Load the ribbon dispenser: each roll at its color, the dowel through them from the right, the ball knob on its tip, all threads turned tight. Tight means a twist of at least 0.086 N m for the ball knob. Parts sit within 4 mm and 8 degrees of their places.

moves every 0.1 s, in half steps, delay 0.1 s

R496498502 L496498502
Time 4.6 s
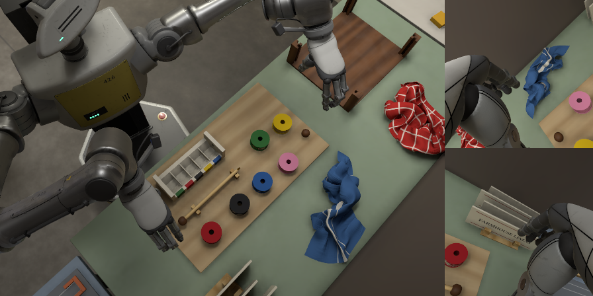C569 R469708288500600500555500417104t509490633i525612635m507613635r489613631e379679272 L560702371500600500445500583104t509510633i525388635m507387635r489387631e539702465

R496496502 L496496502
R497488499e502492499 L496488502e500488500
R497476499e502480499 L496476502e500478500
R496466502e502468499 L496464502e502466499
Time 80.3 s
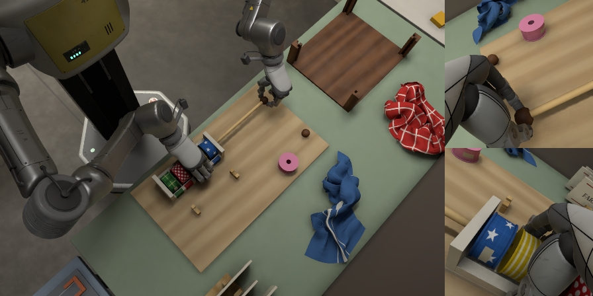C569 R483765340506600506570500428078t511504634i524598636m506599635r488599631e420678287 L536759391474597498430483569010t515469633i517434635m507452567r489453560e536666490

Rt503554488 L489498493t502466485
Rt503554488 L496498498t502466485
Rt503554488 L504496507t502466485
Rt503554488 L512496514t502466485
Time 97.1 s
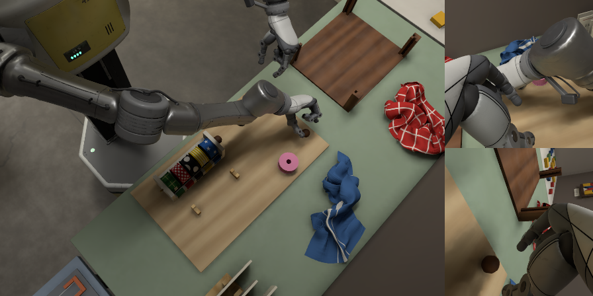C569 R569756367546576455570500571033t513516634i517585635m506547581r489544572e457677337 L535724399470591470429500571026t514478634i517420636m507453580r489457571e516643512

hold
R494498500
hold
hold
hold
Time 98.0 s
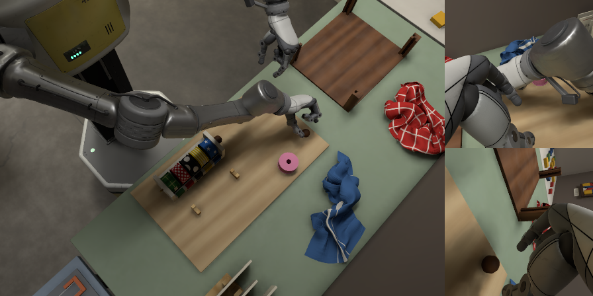C569 R568756367546577455570500571033t513516634i517585635m506547581r489544572e456680335 L535724399470591470429500571026t514478634i517420636m507453580r489457571e516643512

Re482570494
Re484574503
Re484576511
Re481578521
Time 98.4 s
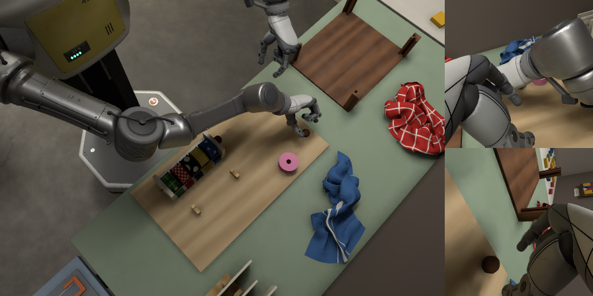C569 R568756367545577455570500571033t513516634i517585635m506547581r489544572e453693332 L535724399470591470429500571026t514478634i517420636m507453580r489457571e516643512

Re484576530
R497498500e483574541
Re487556540
R497496500
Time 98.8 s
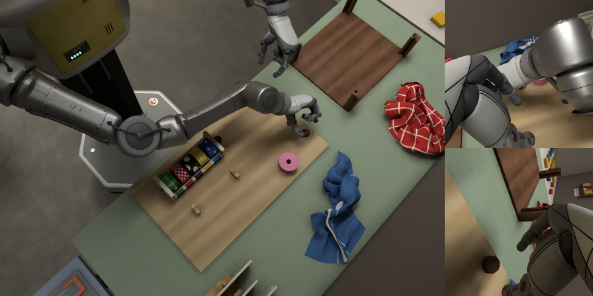C569 R568756367545577455570500571033t513516634i517585635m506547581r489544572e448709337 L535724399470591470429500571026t514478634i517420636m507453580r489457571e516643512

hold
hold
hold
R497516500t501503500i500497500 Lt500498500i499503500
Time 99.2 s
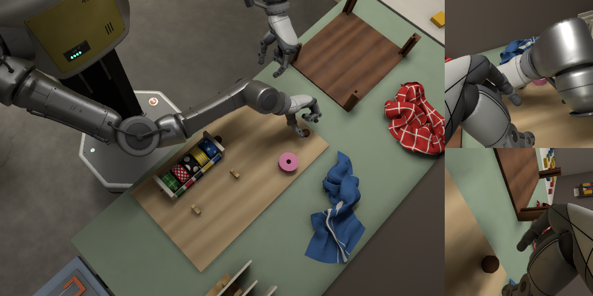C569 R568756367546577455570500571033t513516634i517585635m506547581r489544572e447713339 L535724399470591470429500571026t514478634i517420636m507453580r489457571e516643512

R497534500t501507500i500494500e505498509 Lt500498500i500503500
R498544501t502510501i500491500e508494512 Lt501490499i501510498m500500498r500500498
R497542500t502510501i500489500e510494512 Lt500499501i500502500m500499500r499500500
R497526500500500500500t502509500i500489500e509492511 Lt500496499i500506499m500500499r500500499
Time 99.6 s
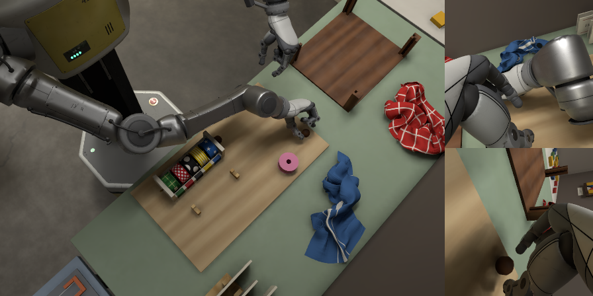C569 R569764367546577455571500571022t514524634i517578636m506547580r489544572e448713340 L535724399470591470429500571017t515473634i517426635m507453579r489457570e516643512

R497508500t502509500i500489500e508490506 Lt499503501i499497501m500500501r500500501
Rt501504500i500495500 Lt500502500
Rt500499500i500499500
Rt500507498i501491497m500500499r500500499
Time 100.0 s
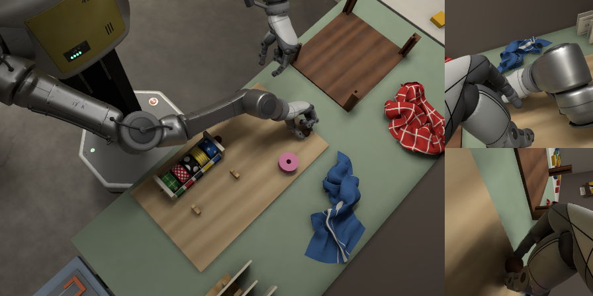C569 R569766367546576454571500571011t515531635i517570636m506547580r489544572e448712340 L535724399470591470429500571020t514475634i516424636m507453580r489457571e516643512

Rt501516495i502483494m500500496r500500497
Rt502523492i503478491
R496496501t502522492i503479492m500500496r500500497
R496494501t502522493m500500497r500500497
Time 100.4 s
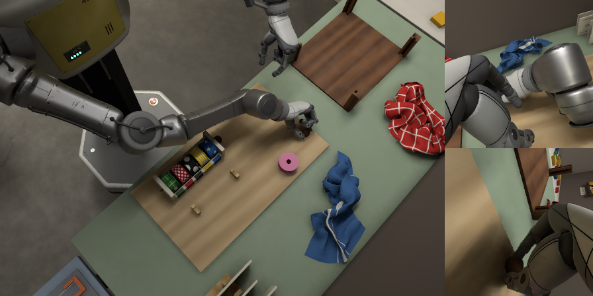C569 R569766367545577455571500571009t515532634i517567635m507547577r489544569e448712340 L535724399470591470429500571021t514475634i516424636m507453580r489457571e516643512

R494488500t502522493i504479493m500500497r500500497e507484496
R493468498t502522493m500500497r500500497e512460477 L492504494502500506500
R488446495t502522493m500500497r500500497e515438459 L487514485505498515500
R475424490t502522493m500500497r500501497e509414437 L477528467505496525500
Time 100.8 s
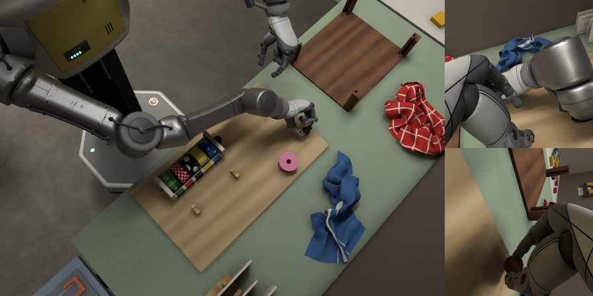C569 R568762367546576454571500571009t516532634i518567635m507547573r489544565e449708337 L534725398467590471429497570021t514475634i516424636m507453580r489457571e517643511

R462410480t502522493i502479492m500500497r500501497e502406425 L464542452507494533500e557500428
R449406475506502500500t502522493m500500497r500501497e485424421 L454554440509492535500e565510410
R440410470510504499500t502522493m500501497e471448420 L448564434509492535500
R434418467519508494500t502522493r500501499e457478419 L446566431507494533500
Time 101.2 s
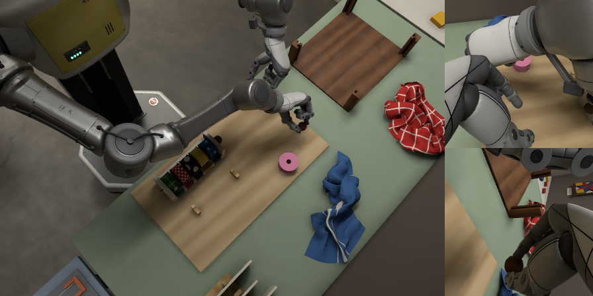C569 R560744363546577456571498570009t515532634i517567635m507547569r489545561e448691321 L526735388448581474429477566021t514475634i516424636m507453580r489457571e527643498

R432428466528512492500t502522493m500501499r499502499 L444566429509494532500
R429438463533516490500t502522493 L444566429509492532500
R428444462533518490500t502522493 L446566431509492535500
R425454462535516489500t502522493 L451562439507492536500
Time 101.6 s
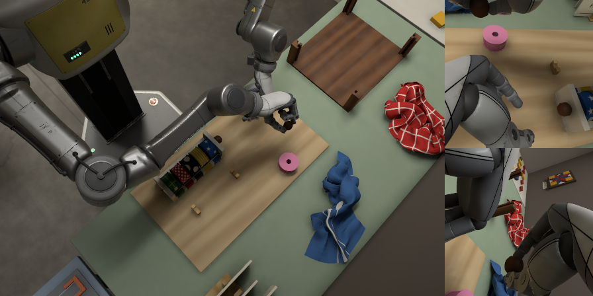C569 R546730356548582467576480561010t515532634i517567635m507548568r489547560e436691304 L514749373431568476435455561021t514475634i516424636m507453580r489457571e539651476

R422458461535516489500t502522493 L457552444507492533500
R420466458535516489500t502522493 L462536453507494526500
R417470458535518489500t502522493e410554459 L465522462506496519500
R414476458535518489500t502522493e403560467 L471510472503496510500
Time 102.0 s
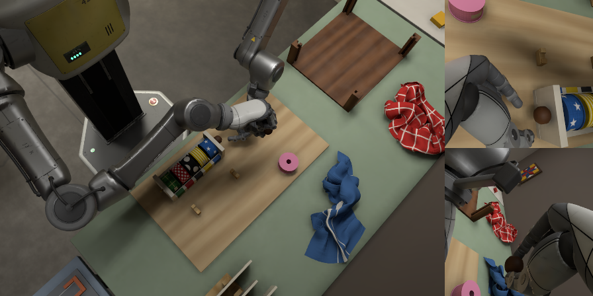C569 R531722349552584483580460544010t515532634i517567635m507548568r488547560e419701292 L505758361418551476445438555021t514475634i516424636m507453580r489457571e544659457

R413482456535516489500t502522493e398564477 L476500478
R414490455535516489500t502522493 L481498487
R413494454534516487500t502522493 L487498490
R411500455534516487500t502522493 L492498494
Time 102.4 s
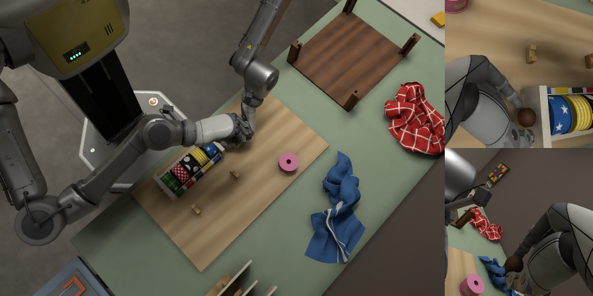C569 R513719340558582498580444522010t515532634i517567635m507548568r488547560e397714287 L501759357417549475446436554021t514475634i516424636m507453580r489457571e545663452

R411506455535518488500t502522493
R413512456535518488500t502522493
R414516455535516488500t502522493
R415522457535516488500t502522493e379560546
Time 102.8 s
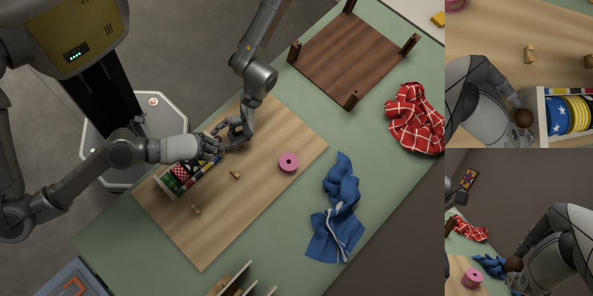C569 R495720332565575510576435498010t515532634i517567635m507548568r488547560e373729290 L501759356417549475446436554021t514475634i516424636m507453580r489457571e545664452

R417528458535518488500t502522493e382558559
R421536460534518487500t502522493
R422540461534518487500t502522493
R426546463535518488500t502522493
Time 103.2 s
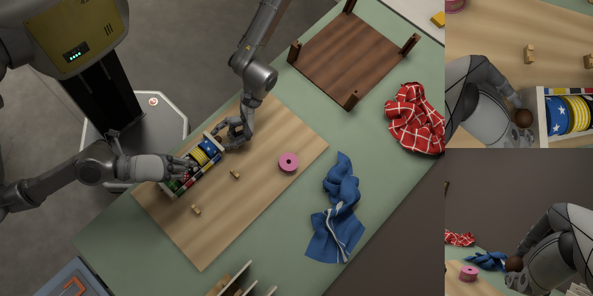C569 R479725323573565520568432472010t515532634i517567635m507548568r488547560e348741302 L501759356417549475446436554021t514475634i516424636m507453580r489457571e545664452

R428552465535516488500t502522493
R429564466531516490500t502522493
R432572466526514491500t502522493
R437582470516510494500t502522493
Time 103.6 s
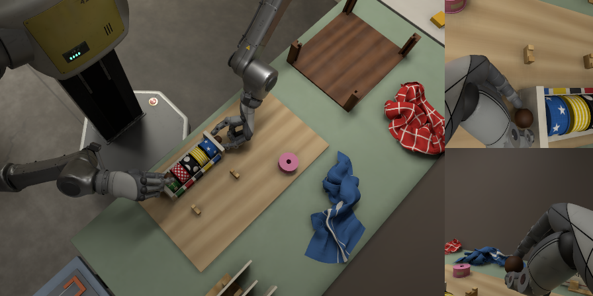C569 R464736317580554526559437450010t515532634i517567635m507548568r488547560e328750322 L501759356417549475446436554021t514475634i516424636m507453580r489457571e545664452

R441590471t502522493
R452586478502502499500t502522493
R466572485t502522493
R481544493t502522493
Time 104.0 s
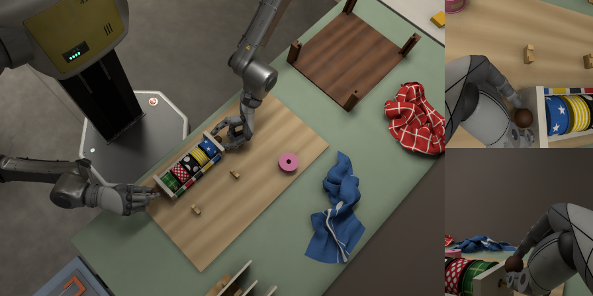C569 R453754311582550526556438445010t515532634i517567635m507548568r488547560e316750335 L500759356417549475446436554021t514475634i516424636m507453580r489457571e545664452

R492520497t502522493
Rt502522493
R498500501t502522493
Rt502522493
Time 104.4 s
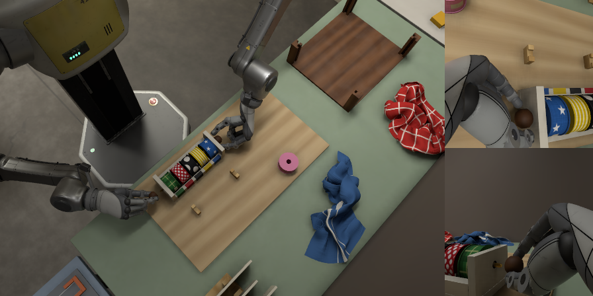C569 R452758310582551526556438445010t515532634i517567635m507548568r488547560e314750337 L501759356417549475446436554021t514475634i516424636m507453580r489457571e545664452

Rt502522493
Rt502522493
Rt502522493
Rt502522493
R501500502t502522493 L498500504
Rt502522493
R500498503t502522493
Rt502522493
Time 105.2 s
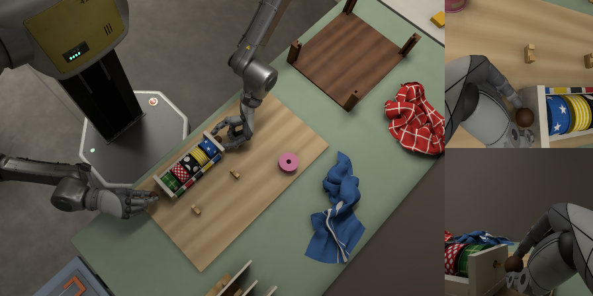C569 R452759310582551526556438445010t515532634i517567635m507548568r488547560e314751337 L501759357417549475446436554021t514475634i516424636m507453580r489457571e545664452

Rt501522493
R501500502t501522493 Lt501496500i500504500
R505500503t501522493 Lt501493500i500506500
R508500506500502500500t501522493 Lt502490500i500506500
R511500507t501522493 Lt500496500i500506500
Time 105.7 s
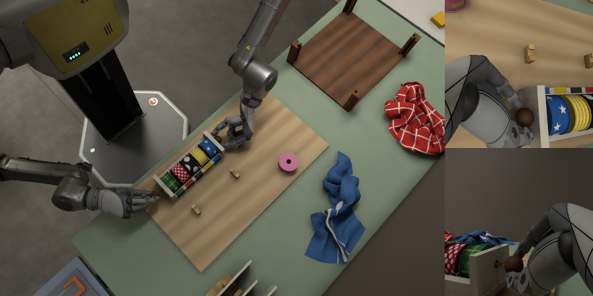C569 R453759311582551526556438445010t515532634i517567635m507548568r488547560e315751337 L501759357417549475446436554014t515471634i516428636m507453580r489457571e545664452

R509500508502502499500t501522493 L498498501t500501500
R508500509t501522493 Lt500494498i501510497m500500499r500500499
R508498509t501522493 Lt501484495i502517494m500500497r500500497
R508498509t501522493 Lt502476492i503521492m500500496
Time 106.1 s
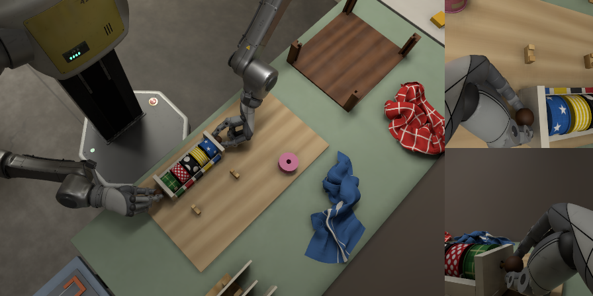C569 R455759312583550525555438443010t515532634i517567635m507548568r488547560e317753339 L501759357417549475446436554011t515469634i516432635m507453579r489457571e545664452

R505498509501500502500t501522492 L497498500499502498500t502477493r500500497
R502498506505500506500t501522492 L497498500493502495500t502477493i504521493m500500497r500500497
R501496502510500512500t501522492 L496496501487500488500t502478493m500500497r500500497
R504496502520500520500t501522493 L493496504479500481500t502478493m500500497r500500497
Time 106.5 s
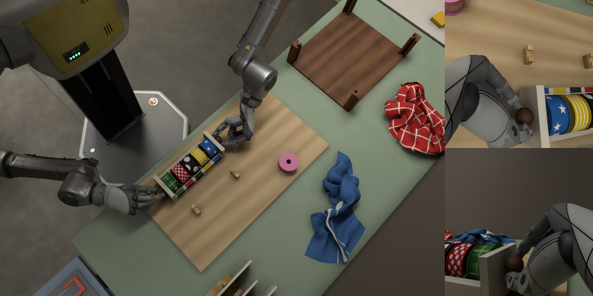C569 R456759313581552527557442442010t515532634i517567635m507548568r488547560e318754339 L501759356418551474445439556009t516468634i517432635m507453575r489457567e545665453

R504496502526500525500t501523493 L494496505474500475500t502478493i503522492m500500497r500499497
R503496500529498528500t501522493 L495496504471498472500t502479493m500500497r500499497
R503498500528498529500t501523493 L493496504468498472500t502479493m500500497r500499497
R503498500528500529500t501523493 L493496504468500472500t502479493m500500497
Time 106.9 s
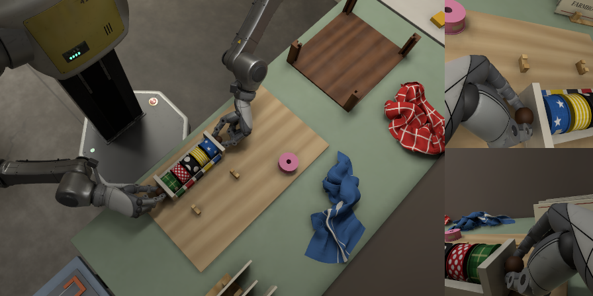C569 R457759313571560537565464433010t515532634i517567635m507548568r488547560e318749328 L501759357428560464435461565009t516467634i516432635m507453571r489456563e542683468

R503498500528500529500t501523493 L493496504468500472500t502479493m500499497r500499498
R503498500529500531500t501523492 L493498504469500474500t502479493e461582549
R502498499529500531500t501522492 L493498504469500474500t502479493r500498499e455582546
R502500499528500529500t501522492 L493498504468500472500t502479493e450586546
